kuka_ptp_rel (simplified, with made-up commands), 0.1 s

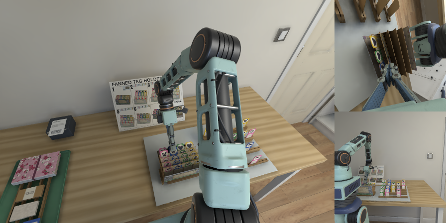R joints 19 52 23 96 -18 72 -77, 392 -19 130, -58 0 -82, -82 1 58, 0. Torso joints 443. Base. Head -15 45. Camera -2 114 782, 68 -18 -71, -26 -97 0

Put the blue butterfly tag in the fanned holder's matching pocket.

PTP_REL {A1 0.01, A2 0.07, A3 -0.06, A4 0.16, A5 -0.08, A6 -0.12, A7 -0.02}
GRIP(14.2)
